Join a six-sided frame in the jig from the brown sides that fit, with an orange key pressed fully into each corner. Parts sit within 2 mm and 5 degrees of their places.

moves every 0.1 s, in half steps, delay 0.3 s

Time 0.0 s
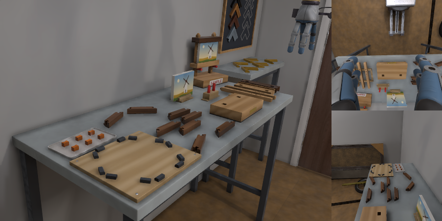C520 R627534529500600500438500421126t518426647i518574647m482574647r482426647e662412464

hold
Rt500504500i500496500m500496500r500504500
R500498500t500507500i500493500m500493500r500507500
Rt500510500i500491500m500491500r500509500
Rt500510500i500490500m500490500r500510500
Rt500508500i500490500m500490500r500510500
Rt500506500i500489500m500489500r500511500
Rt500505500i500489500m500489500r500511500
Rt500506500i500489500m500489500r500511500
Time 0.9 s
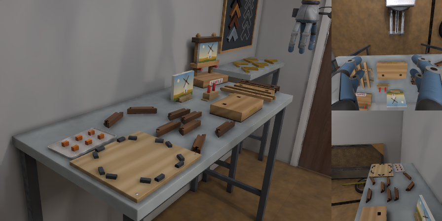C520 R627534529500600500438500421110t518437647i518563647m482563647r482437647e662412464

Rt500507500i500489500m500489500r500511500 B505500505
Rt500508500i500489500m500489500r500511500 B515500513
Rt500508500i500489500m500489500r500511500 B527500524
Rt500508500i500490500m500490500r500510500 B538499533
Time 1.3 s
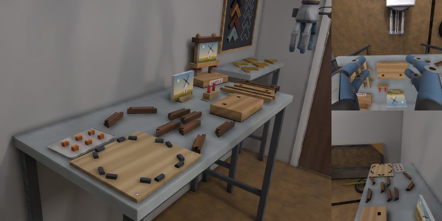C520 R627534529500600500438500421088t518445647i518550647m482550647r482450647e662412464

Rt500508500i500495500m500495500r500505500 B547498541
Rt500508500i500496500m500496500r500504500 B555497548
Rt500504500 B562494554
Rt500505500 B566491558
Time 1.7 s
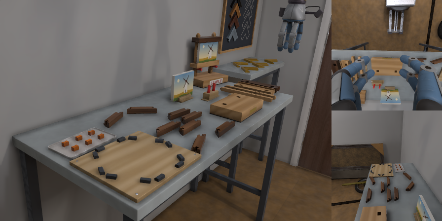C520 R612534529500600500443500418065t518455647i518537647m482537647r482463647e650412466

Rt500502499i500498499m500498499r500502499 B569488560
Rt500506499i500491498m500491498r500509498 B568485560
Rt500503500i500501500m500501500r500500499 B567483559
Ri500503500m500503500r500498500 B562481557
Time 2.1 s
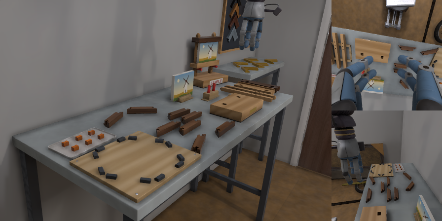C520 R573534527500600500456500410054t518463647i518533647m482533647r482467647e620412471

Ri500504501m500504501 B556480553
B549480547
B541482539
B531485531
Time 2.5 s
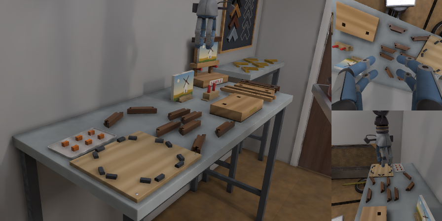C520 R532534522500600500472500404048t518467647i518531646m482531646r482469646e588412474

B521489522
B511493512
hold
hold
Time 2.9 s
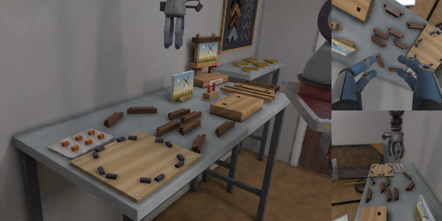C520 R507534516500600500483500401050t518467647i518533647m482533647r482468646e568412475

hold
hold
hold
R489512509t500502500i500498500m500498500r500501501
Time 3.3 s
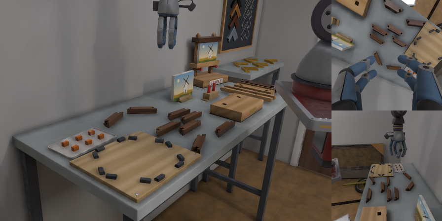C520 R503534515500600500486500401050t518467647i518533647m482533647r482468646e565412476

R479528521500498500500t500505500i500495500m500495500r500504501
R462550536500492500500t500505500i500495500m500495500r500505500
R453562545500488500500t500505500i500494500m500494500r500505500
R449572547500486500500t500505499i500493499m500493499r500507499
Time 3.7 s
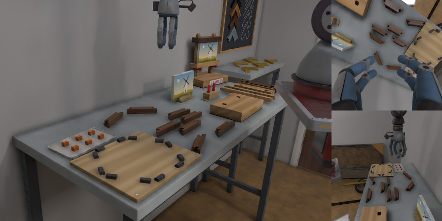C520 R502535515500600500486500401049t518468647i518533647m482533647r482468646e564412476

R453574545500486500500t500512496i500483495m500483495r500517495
R457578541500486502500t500501500i500498500m500498500r500502500
R461582538502486502500t500497501i500504501m500504501r500496501
R466588530502484500500i500508502m500508502
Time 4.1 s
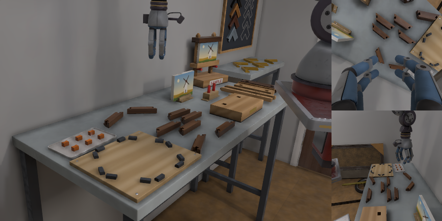C520 R493547524500600500493500400035t518474647i518526647m482526647r482474647e553422485

R470594526500484500500
R476600523500484500500
R483600517502484502500
R487600509502486502500
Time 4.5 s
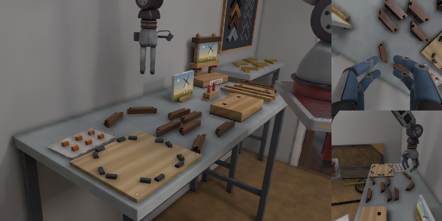C520 R485564532500600500503500400032t518476646i518523646m482523646r482476646e542436493

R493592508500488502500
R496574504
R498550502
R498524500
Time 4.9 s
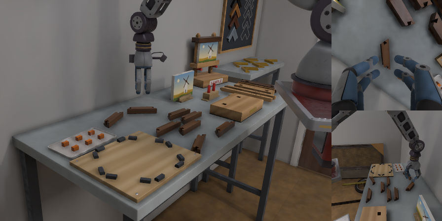C520 R481585535500600500515500401034t518475646i518525646m482525646r482475646e533452499

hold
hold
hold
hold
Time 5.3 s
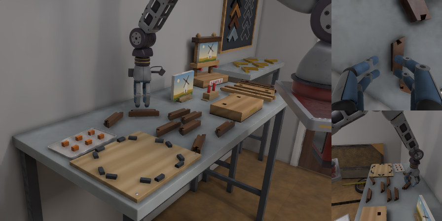C520 R481596536500600500517500402034t518475646i518525646m482525646r482475646e530460502

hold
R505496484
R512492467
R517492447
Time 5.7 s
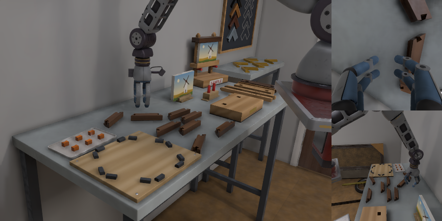C520 R481596536500600500517500402034t518475646i518525646m482525646r482475646e530460502

R520498439500500498500
R517506447
R510512467
R505510484
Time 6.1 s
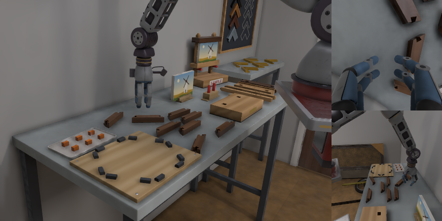C520 R483595530500600500517500402034t518475646i518525646m482525646r482475646e530456499

hold
hold
hold
R503494492500502500500
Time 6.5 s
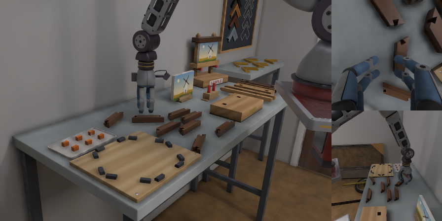C520 R485597522500600500517500402034t518475646i518525646m482525646r482475646e529455495

R507490482
R512490471500502500500
R514496463500504500500
R512504465
R510510477500502500500
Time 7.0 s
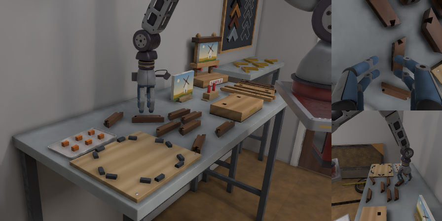C520 R486596520500600500516500401034t518475646i518525646m482525646r482475646e529453494

R505508488
hold
hold
hold
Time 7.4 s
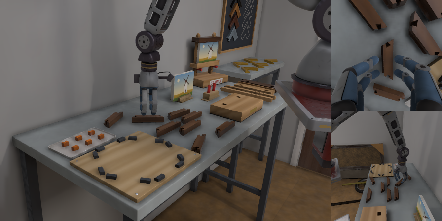C520 R488596514500600500514500401034t518475646i518525646m482525646r482475646e528451491

R500510500
R498522500t500501500i500499500m500499500r500501500
R498526500t500504500i500496500m500496500r500504500
R500522502
R500514502t500504500i500496500m500496500r500504500
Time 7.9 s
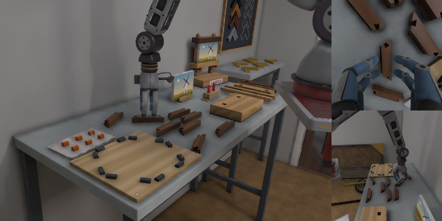C520 R488597513500600500514500401034t518475646i518525646m482525646r482475646e528452491

Rt500504500i500496500m500496500r500504500
Rt500504500i500496500m500496500r500504500
Rt500499500i500500501m500495500r500504500
R500496498t500503499i500495498m500495498r500505498
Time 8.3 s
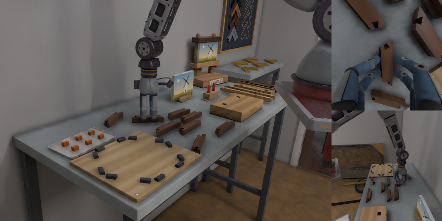C520 R488602514500600500514500401026t518479646i518521646m482521646r482479646e526455492

R500482498t500509497i500487495m500488496r500512496
R500464498500502500500t500514495i500480492m500481492r500519492
R497446488500508500500r500519492
R492440473500514500500t500513495
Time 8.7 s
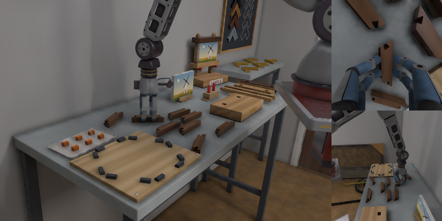C520 R488602513500600500514500401024t518480646i518520647m482519647r482480647e526455492

R485448449500524500500
R477460428500536500500r500518493
R470474404500546500500
R467486392500552500500
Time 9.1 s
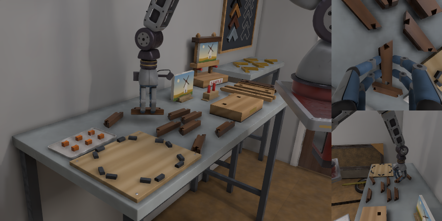C520 R487592511500600500509500400021t518482646i518519646m482518646r482482646e529447488

R465496384498556500500
R466500382498558500500
R466500382500558500500
R464500381500556500500
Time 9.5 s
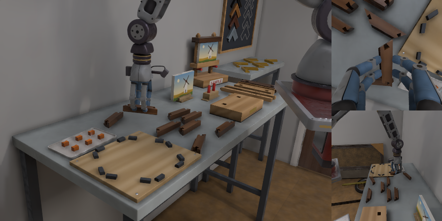C520 R481586492500600500479500402021t518482646i518519646m482518646r482482646e528442475

R464500381498556500500
R466502382498558500500
R465502384498558500500
R465504386500556500500
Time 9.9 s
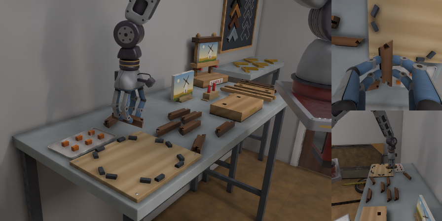C520 R474586468500600500442501419021t518482646i518519646m482518646r482482646e524443460

R469512396500546500500
R476520412498532502500
R484526445498518502500
R492528473
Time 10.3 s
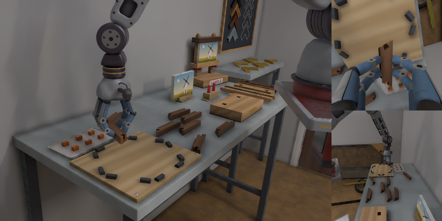C520 R466586444501600500414501448021t518482646i518519646m482518646r482482646e521446445

R497520492
hold
hold
hold
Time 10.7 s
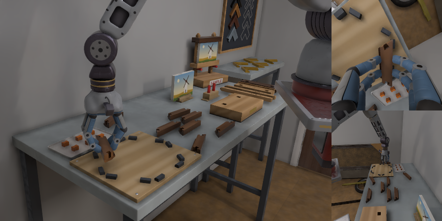C520 R462591431500600500407500463021t518482646i518519646m482518646r482482646e518452437

R502512500
R502522500500500498500
R504526500
R504522500
R504520500
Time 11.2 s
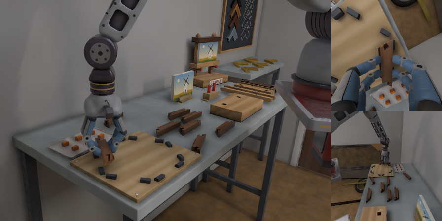C520 R462593430500600499407500462021t518482646i518519646m482518646r482482646e517453436

R500516500
hold
hold
R500500500
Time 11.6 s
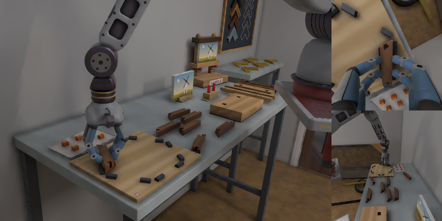C520 R463598430501600499407500462021t518482646i518519646m482518646r482482646e515457436

hold
Rt500510496i500486495m500486495r500514495
Rt500503499i500495499m500495499r500505499
R500498500t500499500i500501500m500501500r500499500
hold
Ri500501500m500501500
Rt500499500r500499500
Rt500497500i500502500m500502500r500497500
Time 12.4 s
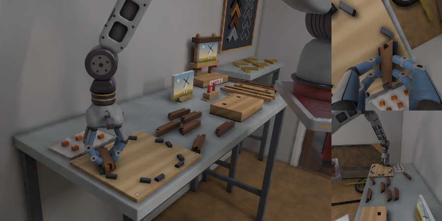C520 R463599430501600499407500462023t518481646i518520646m482519646r482480646e515458436

Ri500503500m500503500
Ri500502500
R500498500t500499500
R500482502t500498500i500502500m500502500r500498500
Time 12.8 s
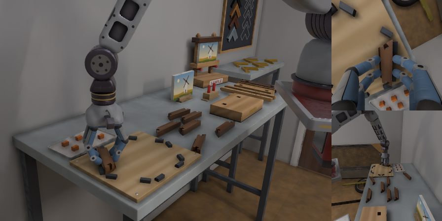C520 R463599430501600499407500462027t518478646i518522646m482521647r482478646e515458436

R500466506500502500500t500498500m500502500r500498500
R498460526500506500500t500498500i500502500
R495464550500510500500r500499500
R491472580500518500500
R489482602500526500500
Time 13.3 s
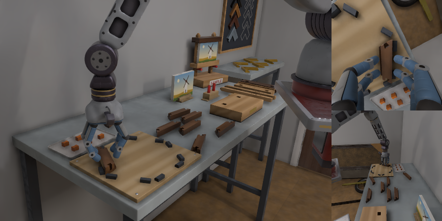C520 R463595431501600499407500463032t518476646i518524647m482524647r482476646e516455437

R488492617500530500500
R488496621500532500500
R488500623502532500500
R490502624502534500500
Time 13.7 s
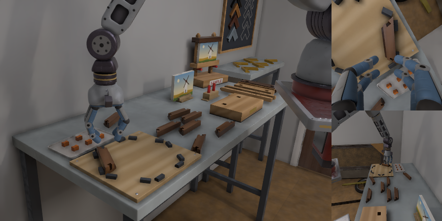C520 R462589446501600499403500474035t518475646i518525647m482525647r482475646e518451446

R488500621502534500500
R488500621502532500500
R488502621502532500500
R488508619500532500500
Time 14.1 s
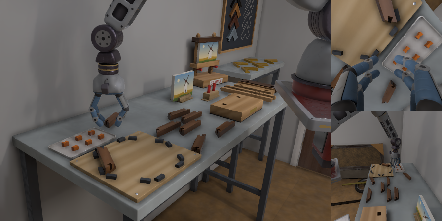C520 R460589471500600499400500498035t518475646i518525647m482525647r482475646e518453462

R489516604500526500500
R493524584502518500500
R495530552502510502500
R498532526
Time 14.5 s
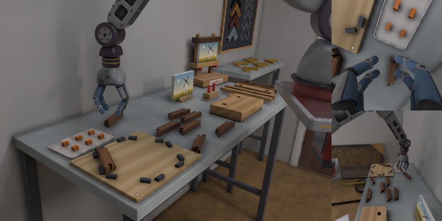C520 R457590497500600499402501521035t518475646i518525647m482525647r482475646e519458477

R499522508
hold
hold
hold
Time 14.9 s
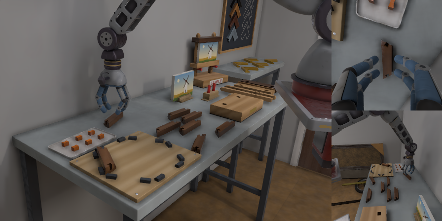C520 R457595509500600499405500530035t518475646i518525647m482525647r482475646e518465484

R500510498
R500522498t500501500i500498500m500498500r500501500
R500528498t500505500i500495500m500495500r500505500
R500524498
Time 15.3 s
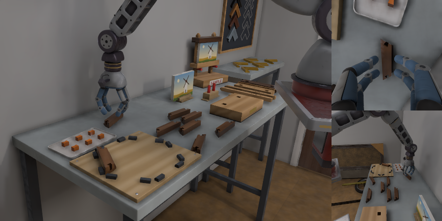C520 R456596509500600500404500530035t518475646i518525647m482525647r482475646e518466484

R500514498t500505500i500495500m500495500r500505500
Rt500505500i500495500m500495500r500505500
Rt500505500i500495500m500495500r500505500
Rt500503499i500495498m500495498r500505498
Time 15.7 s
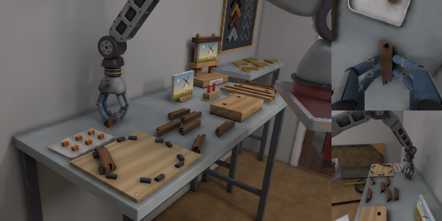C520 R456601509500600500404500529026t518479646i518521647m482521647r482479646e516469484

R500498500t500508497i500487495m500487495r500512496
R500484500t500513494i500480491m500480491r500519492
R500464498500498500500r500519492
R507452492500488500500
R513450481500474498500
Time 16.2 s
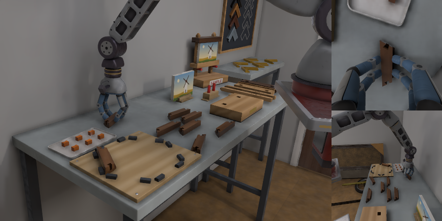C520 R457601509500600500404500529021t518481647i518519646m482518646r482481646e516469484

R524456467500456498500
R531464454500444500500
R538476446500438500500
R540484442500434500500
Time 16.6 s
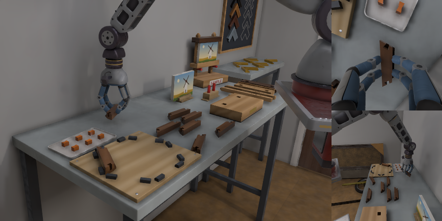C520 R458592506500600500401500517020t518482646i518518646m482518646r482482646e519462483

R542492441500434500500
R542496441500434500500
R540498438498434498500
R542500439498434498500
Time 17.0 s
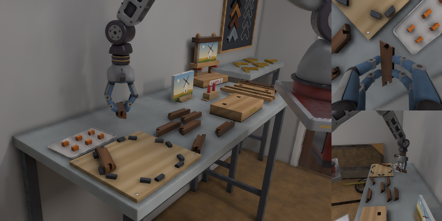C520 R466587495500600500404500472020t518482646i518518646m482518646r482482646e522452477

R542500441500434498500
R542502441500434500500
R540502438498434500500
R542504441498436500500
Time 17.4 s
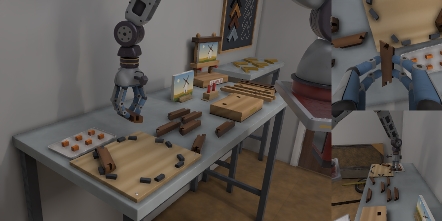C520 R475587482500600500427500431020t518482646i518518646m482518646r482482646e524445470

R542508441500440500500
R540512444500450500500
R527518460500468498500
R515522479
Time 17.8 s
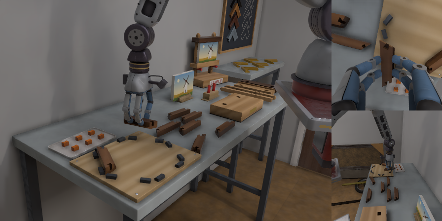C520 R483588470500600500466500406020t518482646i518518646m482518646r482482646e526441463

R507516492500496500500
hold
hold
R498500500
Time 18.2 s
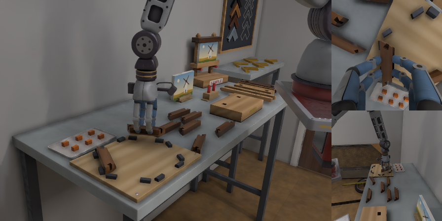C520 R488592462501600500485500401020t518482646i518518646m482518646r482482646e525441457

R498502500
R498512500
R498522500
R498526498
R500524496
R500520498
